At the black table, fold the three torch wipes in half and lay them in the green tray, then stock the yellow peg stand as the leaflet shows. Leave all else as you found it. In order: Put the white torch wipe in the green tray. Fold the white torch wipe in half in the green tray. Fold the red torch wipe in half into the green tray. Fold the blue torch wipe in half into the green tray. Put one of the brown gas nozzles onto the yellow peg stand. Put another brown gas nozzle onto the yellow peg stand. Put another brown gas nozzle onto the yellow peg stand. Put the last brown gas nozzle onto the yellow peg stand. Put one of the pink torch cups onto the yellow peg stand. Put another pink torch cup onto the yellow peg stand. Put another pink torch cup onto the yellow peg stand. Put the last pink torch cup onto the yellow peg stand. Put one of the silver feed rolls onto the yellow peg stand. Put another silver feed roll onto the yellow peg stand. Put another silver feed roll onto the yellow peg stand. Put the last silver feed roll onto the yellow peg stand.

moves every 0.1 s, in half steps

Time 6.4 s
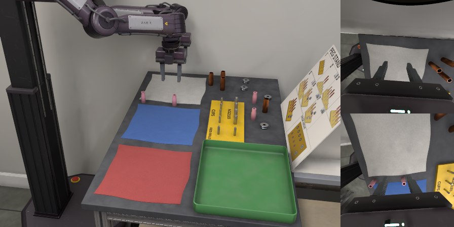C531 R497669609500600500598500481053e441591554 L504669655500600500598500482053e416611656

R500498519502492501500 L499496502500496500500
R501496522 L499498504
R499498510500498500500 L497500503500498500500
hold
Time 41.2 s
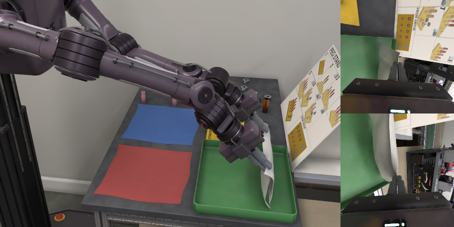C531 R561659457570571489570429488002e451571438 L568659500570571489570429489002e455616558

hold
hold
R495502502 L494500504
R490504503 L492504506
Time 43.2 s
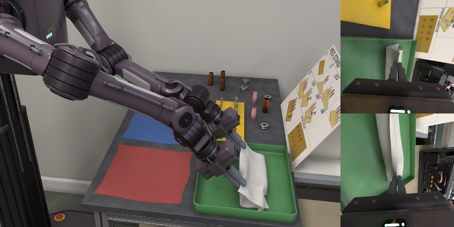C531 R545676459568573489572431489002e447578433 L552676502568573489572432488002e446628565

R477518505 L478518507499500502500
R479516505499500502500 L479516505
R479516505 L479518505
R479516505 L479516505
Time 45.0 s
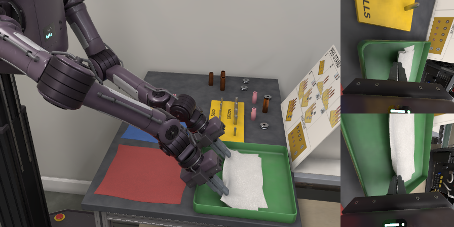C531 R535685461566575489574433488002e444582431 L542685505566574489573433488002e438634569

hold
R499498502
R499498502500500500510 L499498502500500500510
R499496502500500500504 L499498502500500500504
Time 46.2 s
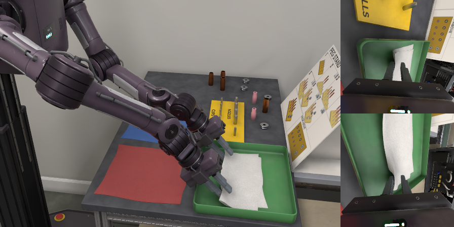C531 R535684461566574490573433488020e444582430 L542684504566575489574433488018e438633569

R497494501 L497496503501498498503
R495490502 L495492502500498500500
R490488503499500502500 L490488503499500502500
R483484505 L483484505
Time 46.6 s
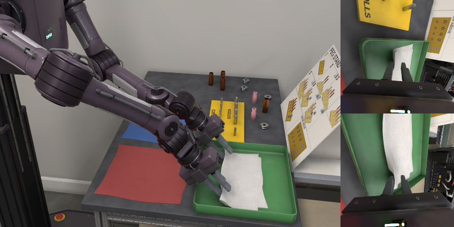C531 R534682461566575490574433488020e444580430 L541682504565575489574434488021e438634569

R479478505499500502504 L481478506501500503500e500502513
R476474507501500504500 L476474507
R476470507501500504506 L475470506501500503505
R473470505 L474470508501500504500
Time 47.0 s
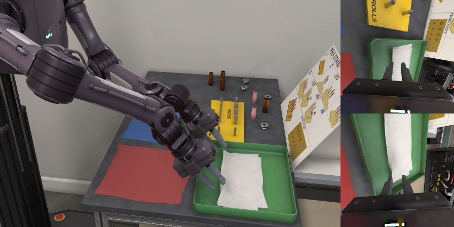C531 R529676462564576490575435488026e441576426 L536676505564576490575435487021e437635572

R473468505501500503506 L475468506501500504510
R472468507500500506500 L472468507500500506500
R472466507501500509504 L472466507502500507505
R472464507501500509500 L472466507502500507500
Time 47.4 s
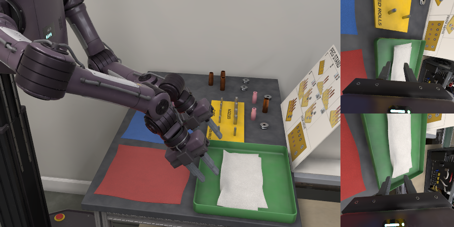C531 R523669463560579491578439488036e438572422 L530669506560579490578439487036e436636575

R473466505500502506503e494480492 L472466507502500507500
R476470507500500506500e498482495 L475470506502500507500
R482476504501500504500e494486498 L483476505
R489488502 L490486503499500502500
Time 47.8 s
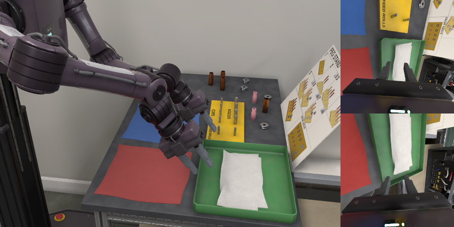C531 R519664463557581491580442487039e436568420 L526664507557582491581442486036e438636577

L495494502499500502503
R499498502
hold
hold
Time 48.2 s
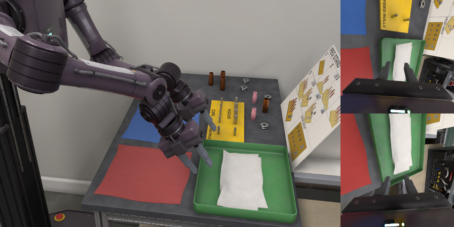C531 R519664463557581491580442487039e435568420 L526664507556582491581443486039e438636577

hold
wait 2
R510502497500500500496
R522508491500500500490
R537514486
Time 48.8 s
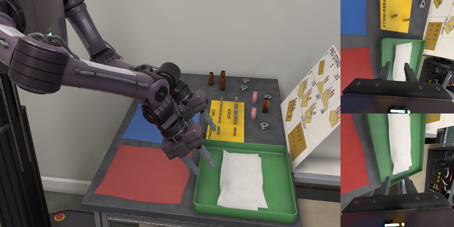C531 R521665462557582491581442487039e436569421 L526664507556582491581443486039e438636577

R545516480500500500483
R549518477
R550520478500500500486
R548520479e528512529
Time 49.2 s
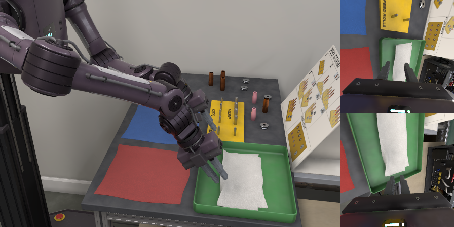C531 R533669457557582491581443487014e440572425 L526664507556582491581443486039e438636577

R543520481500500500495
R541518485
R537522486500500500493
R532522488
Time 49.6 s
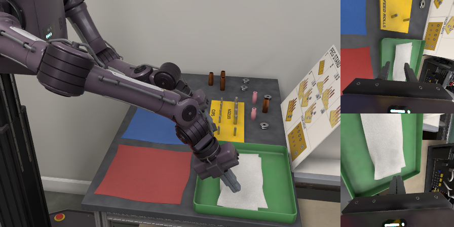C531 R542675453556582491581443487000e445576431 L526664507556582491581443487039e438635577

R529520491
R526518492
R524520493
R523520495
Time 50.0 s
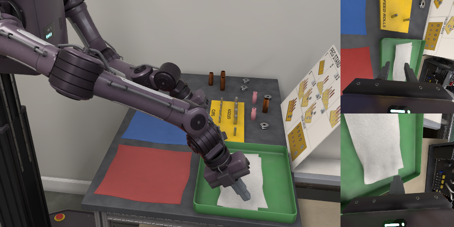C531 R549680451556582491581443487000e449581437 L526664507556582491581443486039e438635577

R518522496
R516520497
R511516498
R507512498
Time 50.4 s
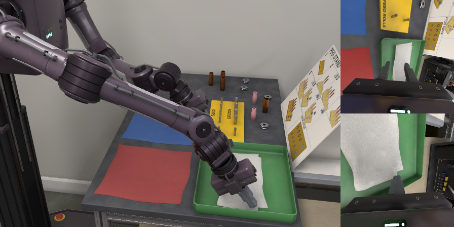C531 R553685449556582491581443487000e451586443 L526664507556582491581443486039e438635577

R502508501
hold
R497498501
hold
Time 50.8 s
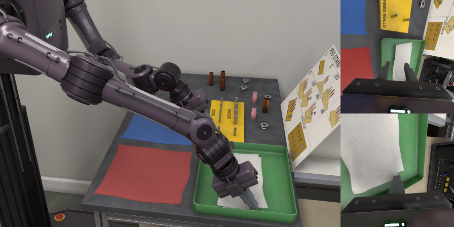C531 R554686449557582491581443487000e451587444 L526664507556582491581443486039e438635577

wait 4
R495498502
hold
hold
R497496501
hold
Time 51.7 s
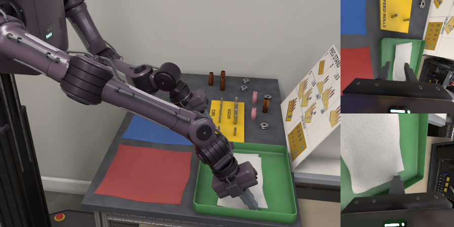C531 R554686449557582491581443487000e451587444 L526664507556582491581443486039e438635577

R497498501
R497500501
R497504503
R497504503
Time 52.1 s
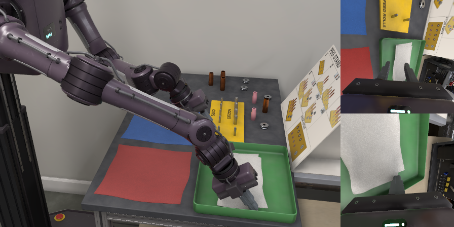C531 R554687449556582491581443487000e451588444 L526664507556582491581443486039e438635577

R499502504
R502502505
R504504506
R504504506
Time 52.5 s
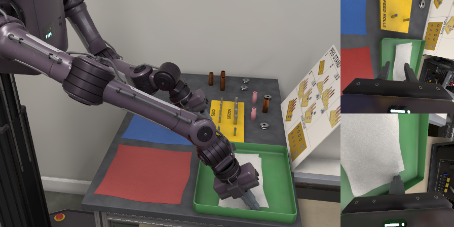C531 R555687450557582491581442487000e452589446 L525664507556582491581443486039e438635577

R504506506
R505506504
R504506506
R504506506
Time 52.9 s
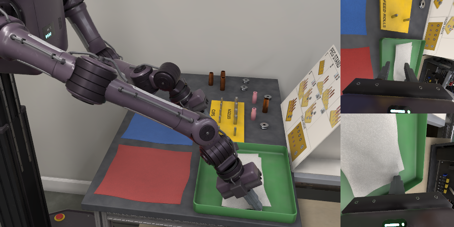C531 R557687450557582491581442487000e453590449 L525664507556582491581443487039e438635577

R502506505
R502506505
R504506506
R504504506
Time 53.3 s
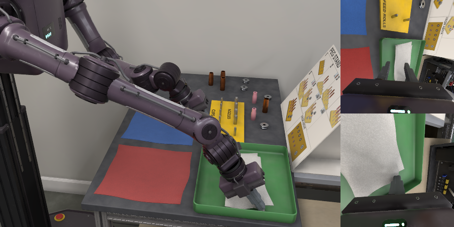C531 R559687451557582491581442487000e454591452 L525664507556582491581443487039e438635577

R502506507
R502506505
R502506505
R502506507
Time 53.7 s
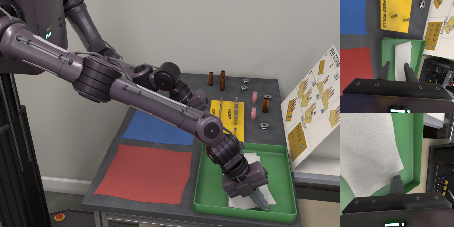C531 R561687451557582491581442487000e455593457 L525664507556582491581443487039e438635577

R500504506
hold
hold
hold
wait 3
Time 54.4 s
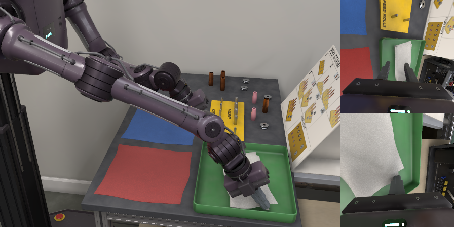C531 R562687451557582491581442487000e455594459 L526664507556582491581443487039e438635577

R492506504
R495504502500500500500
R497504503499500497500
R497504503
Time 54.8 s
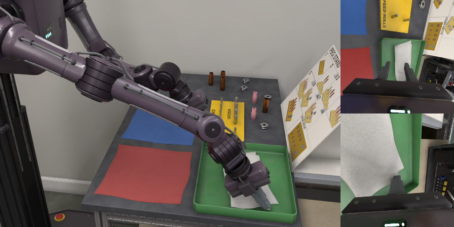C531 R563687451558581490580441487000e455595460 L526664507556582491581443487039e438635577

R496504505499500497500
R496504505499498496500
R497504503
R497504503501500498500
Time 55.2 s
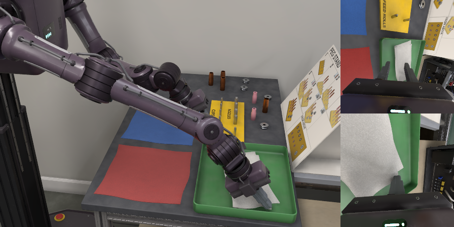C531 R564687452560579491578439488000e455596460 L525664507556582491581443487039e438635577

R497502503499500497500
R497502503499500497500
R497502503499500497500
R497504503499500497500
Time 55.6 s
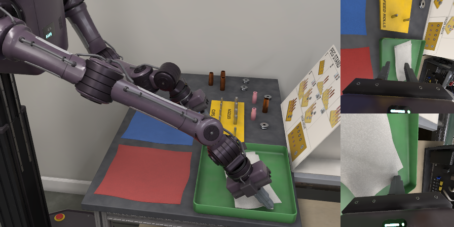C531 R565687452562578490577437488000e455596461 L526664507556582491581443487039e438635577

hold
hold
hold
R490500503 L508502501501500498497
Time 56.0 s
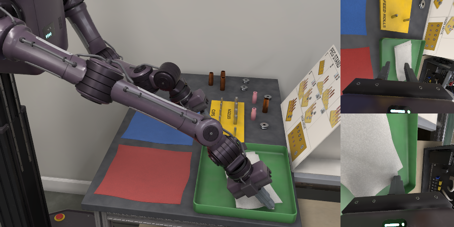C531 R565687452563577490576436488000e454597462 L526664507556582491581443487039e438635577

R490494503 L516502502499500497493
R492488504 L525502502499500497500
R492480504 L531504502499500496489
R492474504501500498500 L535506502500500494500
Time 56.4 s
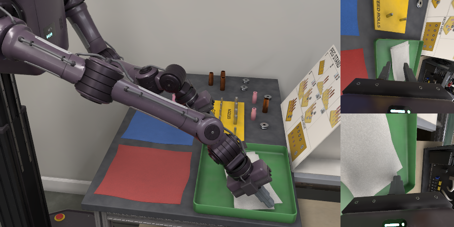C531 R565686452563577490576437488000e455594458 L531665507558581491580441487029e438635575

R493474502 L537506503498500493495
R495476502 L539506503
R496478505 L539506503498500495496
R497480508501500498500 L541504504498500493500
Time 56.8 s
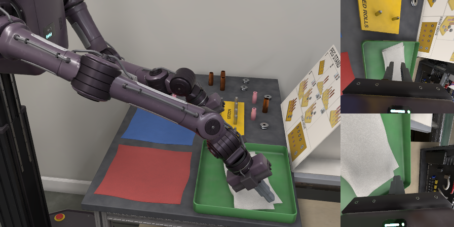C531 R565681453563577490576436488000e454590453 L540667507561578490577438487020e440633571

R498480506499500496500 L540506506500500494495e521486488
R501480509 L539506503500500494500e523484489
R504480512499500496500 L539506503498500495496
R505480515 L539504503498500495500
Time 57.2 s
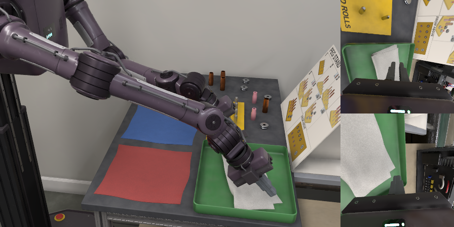C531 R566677454565575490574434488000e454588451 L550669507565576490575435488011e444630569

R505482515498500495500 L539506503498500493497
R510482519498500495500 L539506503498500493500
R510484520499500496500 L537506503499500496495
R510486520499500496500 L537504504499500496500
